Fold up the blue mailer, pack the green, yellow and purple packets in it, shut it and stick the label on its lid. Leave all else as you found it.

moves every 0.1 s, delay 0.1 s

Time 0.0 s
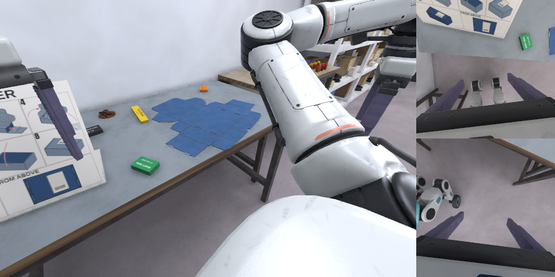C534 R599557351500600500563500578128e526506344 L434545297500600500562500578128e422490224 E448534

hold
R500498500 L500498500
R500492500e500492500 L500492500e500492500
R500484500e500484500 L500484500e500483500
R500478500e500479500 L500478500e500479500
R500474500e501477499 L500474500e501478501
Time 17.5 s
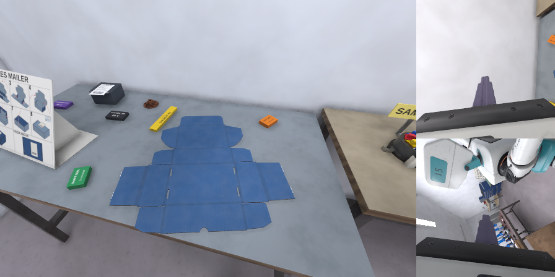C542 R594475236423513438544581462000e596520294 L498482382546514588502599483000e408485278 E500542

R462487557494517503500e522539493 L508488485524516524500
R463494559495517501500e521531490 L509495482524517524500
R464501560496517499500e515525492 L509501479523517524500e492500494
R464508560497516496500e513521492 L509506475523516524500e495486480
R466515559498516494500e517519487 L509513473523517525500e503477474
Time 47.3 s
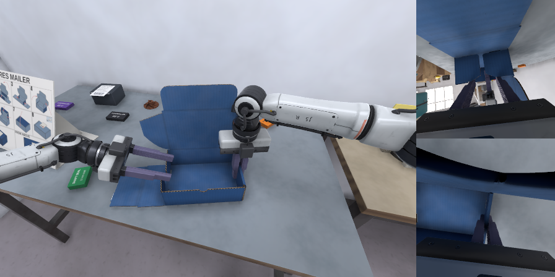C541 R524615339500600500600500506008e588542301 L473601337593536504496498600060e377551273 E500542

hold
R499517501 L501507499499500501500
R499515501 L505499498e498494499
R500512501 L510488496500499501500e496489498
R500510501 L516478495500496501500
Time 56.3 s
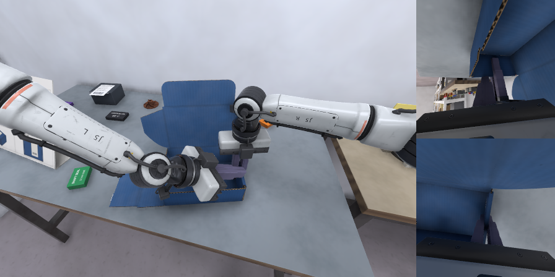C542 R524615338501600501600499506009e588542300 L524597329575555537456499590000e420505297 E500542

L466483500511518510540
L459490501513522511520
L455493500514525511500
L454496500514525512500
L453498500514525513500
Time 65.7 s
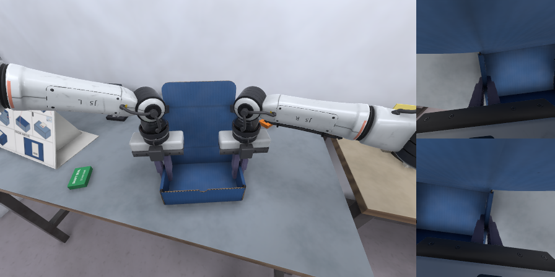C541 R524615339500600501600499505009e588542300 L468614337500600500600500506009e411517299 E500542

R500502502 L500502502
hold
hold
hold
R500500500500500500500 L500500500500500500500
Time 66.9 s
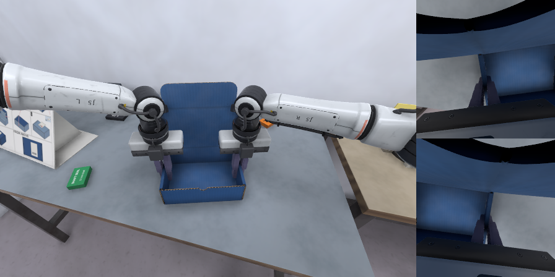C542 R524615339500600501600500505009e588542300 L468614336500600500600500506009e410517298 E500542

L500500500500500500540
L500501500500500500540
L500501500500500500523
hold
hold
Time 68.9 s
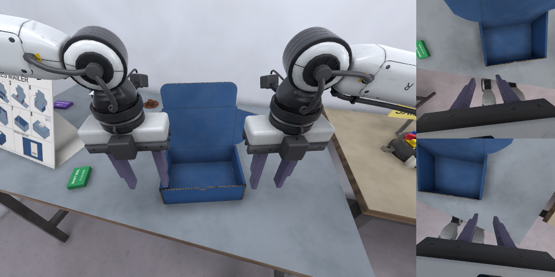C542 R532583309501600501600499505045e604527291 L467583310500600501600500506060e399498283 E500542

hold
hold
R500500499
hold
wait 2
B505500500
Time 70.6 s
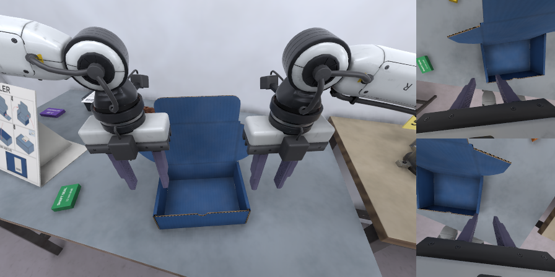C541 R532583309501600501600499505045e604527291 L467583310500600500600500506060e399499283 E500542

hold
L484500501500493498500
L466500504499486495500
L451500505499480492500
L443500507499475491500e451524456
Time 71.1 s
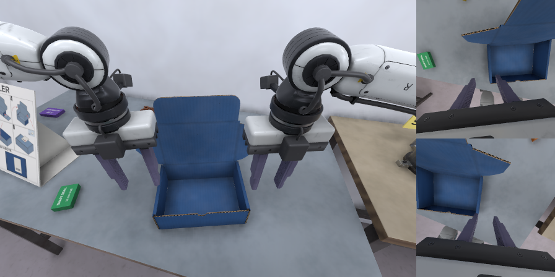C542 R532583309501600501600499505045e604527291 L457583311506600500598494520060e385504274 E500542

L444501512498473491500e459525457
L450503518498472491500e470525464
L460505525498471491500
L471506530499470491500
L483507535499470491500
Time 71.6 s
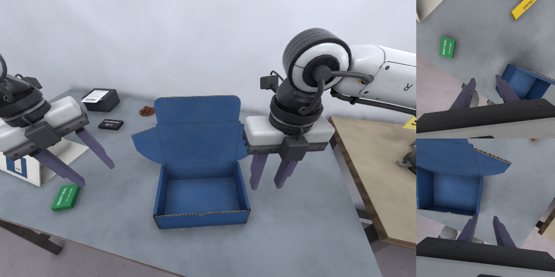C542 R532583309501600501600499505045e604527291 L431584321524597505571479568060e370517257 E500542

L493508539499470490500e501509508
L502509543499471490500
L508510545499471490500
L512509545499470490500
L512509544500470490500
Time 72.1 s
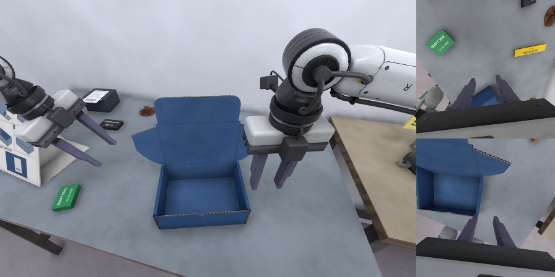C542 R532583309501600501600499505045e604527291 L430590343536592519518474595060e373520265 E500542

L512509544500471490500
L513509543500471490500e515498522
L513509543500470490500e516497521
L512509544500470489500e518498522
L513509545500470489500e522500526
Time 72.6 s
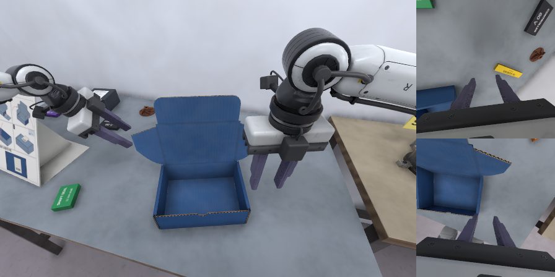C542 R532583309501600501600499505045e604527291 L436595367536585538458479588060e382519277 E500542

L513509545499470490500e524505527
L514510546499471490500
L514510547500471490500
L514509544500474491500
L512507538500479493500e531512521
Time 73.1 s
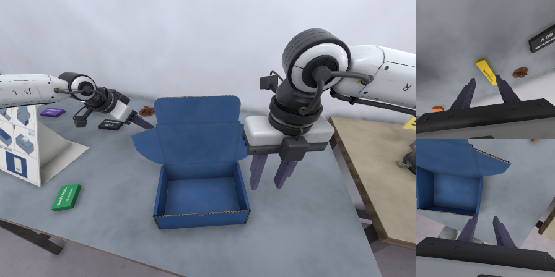C542 R532583309501600501600499505045e604527291 L442601392527580553415494552060e399523293 E500542

L509505527501485495500e522513515
L506503516501491497500e515506509
L504500508
hold
hold
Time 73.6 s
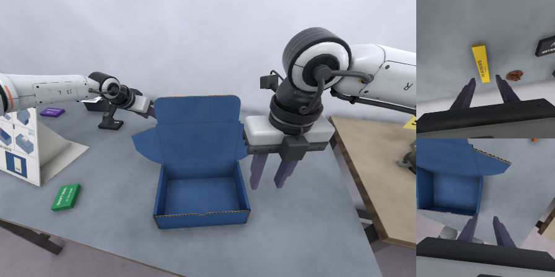C542 R532583309501600501600499505045e604527291 L445603403521579558406500534060e406526297 E500542

hold
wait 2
L500500499
hold
L499500500
hold
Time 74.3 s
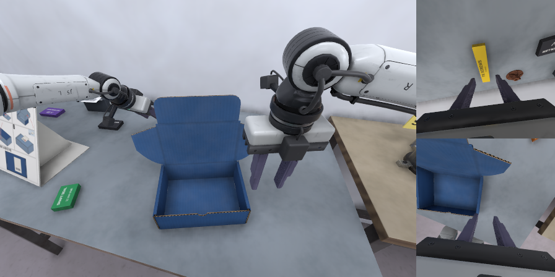C542 R532583309501600501600499505045e604527291 L446603403521579558406500535060e406526297 E500542

hold
hold
L502517500
L505533502
L507536507
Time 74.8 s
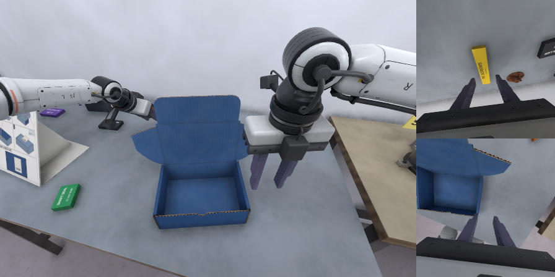C542 R532583309501600501600499505045e604527291 L447610403521579558406500535060e407530299 E500542

L506527511
L504514508
L501504503
hold
hold
L500500500500500500465
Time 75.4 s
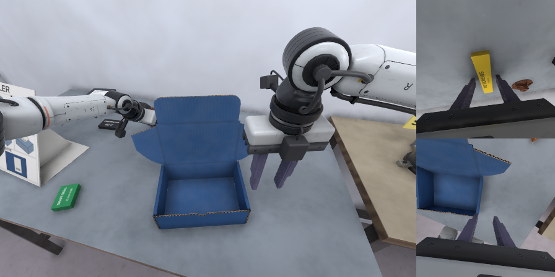C542 R532583309501600501600499505045e604527291 L448618406521579558406500535060e412537301 E500542

hold
hold
hold
hold
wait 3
L499498499
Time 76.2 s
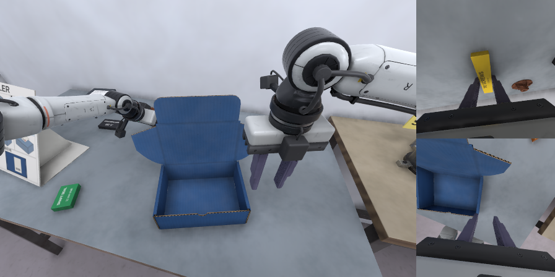C542 R532583309501600501600499505045e604527291 L448618406521579558406500535035e412537301 E500542

L499484498
L498468495
L496456486500501500500
L495452477500503501500
L494450471501505501500
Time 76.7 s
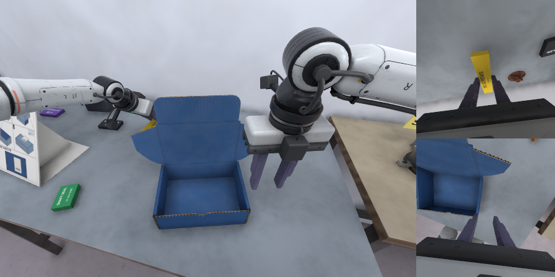C542 R532583309501600501600499505045e604527291 L446600400522578558407499536035e403523296 E500542

L493451466501505501500
L492451463500505500500e466477468
L493451463500506501500
L493450464501506501500
L493450465501506501500
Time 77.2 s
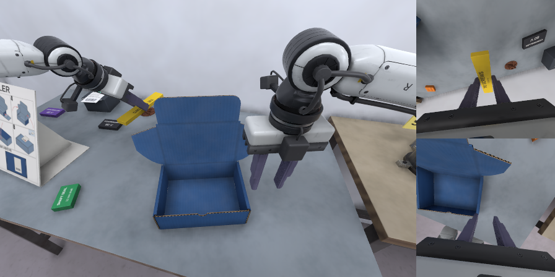C542 R532583309501600501600499505045e604527291 L442572381526577558411496545035e386510278 E500542

L493450464500506501500
L493451464500506501500
L493451464501506501500
L495452462501507501500e486494471
L499456458501510501500e488496472
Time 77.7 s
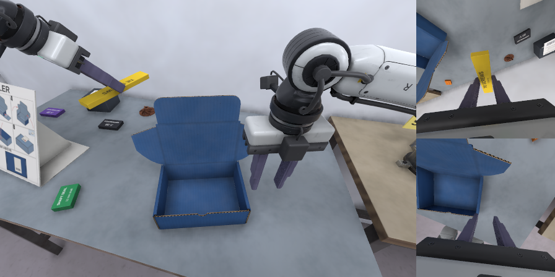C542 R532583309501600501600499505045e604527291 L438545360531576557417493555035e376506261 E500542

L505461454502512502500
L512470449503516503500
L519479446504519504500
L525490446505522504500
L530500447505523504500
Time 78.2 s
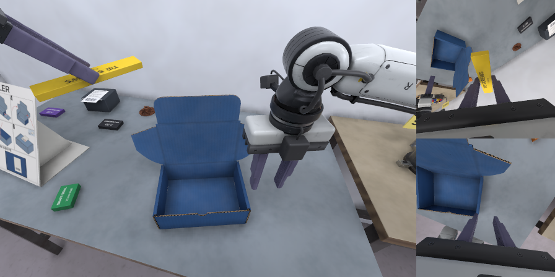C542 R532583309501600501600499505045e604527291 L446531333543574551438483577035e369510249 E500542

L534512453504523504500e494508490
L538523462504523504500e497505496
L539535477504520503500e500504505
L536546492503515502500e503503514
L533551503502512501500e507499521
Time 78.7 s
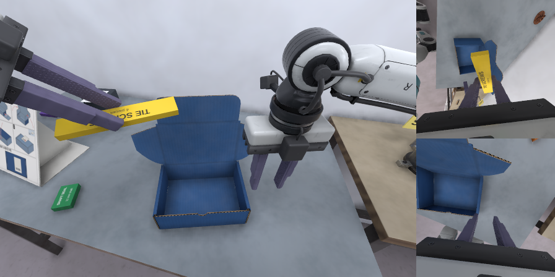C542 R532583309501600501600499505045e604527291 L465546316555574539472473592035e368513249 E500542

L531552510501509501500
L529553513502508501500
L529553513502507501500
L529553513502507501500e522499539
L529552514502507501500e524502540
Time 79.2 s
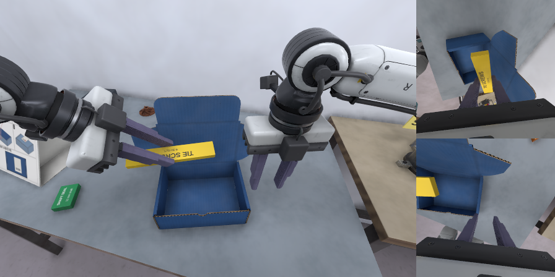C542 R532583309501600501600499505045e604527291 L482575322558575532487469594035e377512267 E500542

L525551512502506501500e524507537
L520549510502505501500
L515544508
L510541506
L507539505
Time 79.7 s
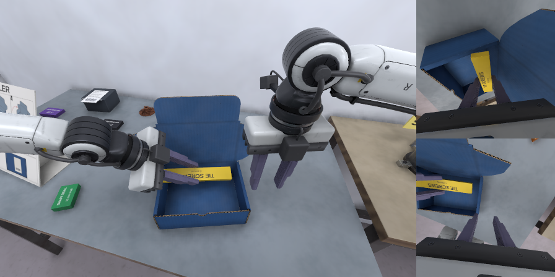C542 R532583309501600501600499505045e604527291 L492601327559575529495467594036e388520284 E500542

L507538505
L505531505
L504522503e506515507
L502512501500500500500
L500507500
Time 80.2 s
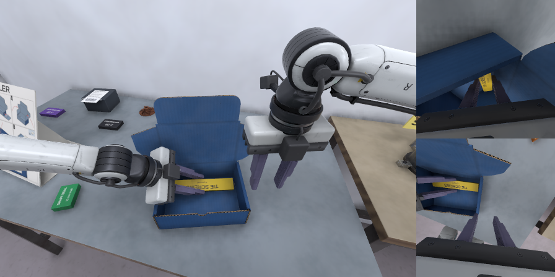C542 R532583309501600501600499505045e604527291 L495615329561573530494467594035e391530288 E500542

hold
hold
L500500500500500500500
hold
hold
hold
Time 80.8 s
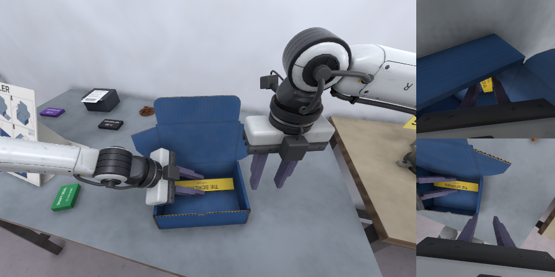C542 R532583309501600501600499505045e604527291 L495615329561573530494467594035e391531288 E500542

hold
L500500500500500500510
L500500500500500500509
hold
hold
L499496499500500501500
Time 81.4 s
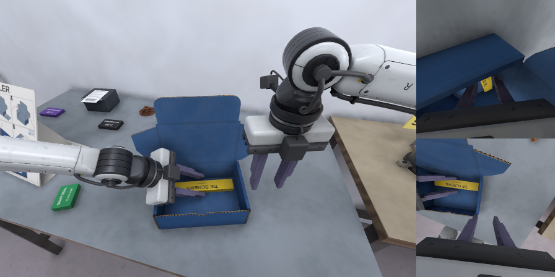C542 R532583309501600501600499505045e604527291 L495615329561573530494467594044e391531288 E500542

L496484497499500502500
L493470495
L491455494e491464484
L485449492498497500500e486465476
L471458488494488501500e477476467
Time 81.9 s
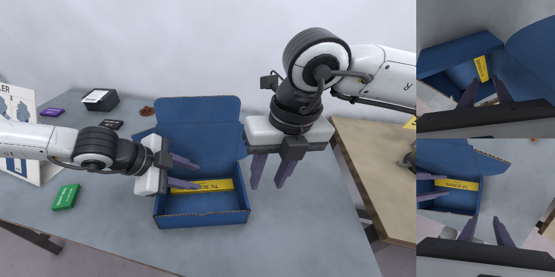C542 R532583309501600501600499505045e604527291 L490596326559575530492468595044e386516281 E500542

L458471486491481502500e473487462
L451482486488476503500e473502463
L448489486486473503500e473511463
L447493487486472503500e478509465
L447495488487472503500e483506467
